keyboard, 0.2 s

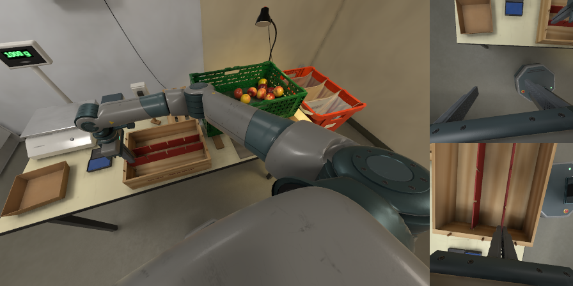R -376 571 320, 0 100 0, 29 0 -96, 3. L -538 331 -28, 0 100 0, 88 0 48, 128. Base. Head -29 54. Camera 680, 0 81 59, 100 0 0

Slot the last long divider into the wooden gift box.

R> f20 x3
